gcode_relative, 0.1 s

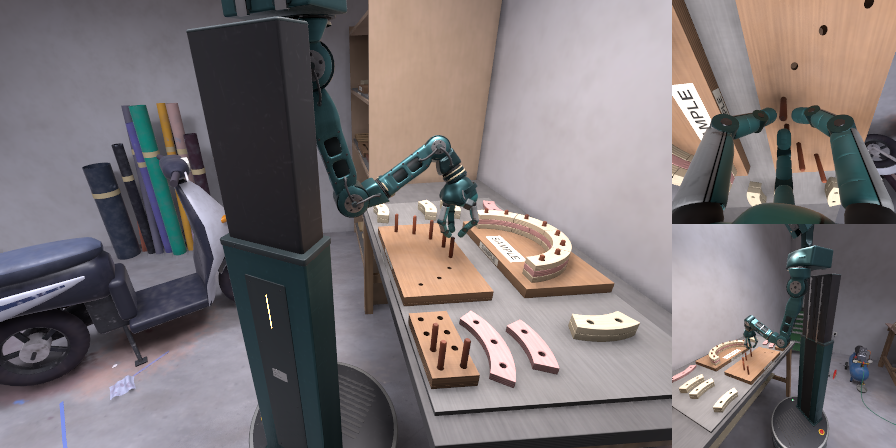R 270 -332 133, 0 0 -100, 9 100 0, 22, tips 0 -19 152, 17 10 152, -17 10 152. Base. Camera -622 -445 573, 79 44 -43, 47 -88 -5

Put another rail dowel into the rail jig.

G91 G1 X-22.2 Y-4.2 Z0.5 A0.3 B-0.2 C-3.4 S22.5
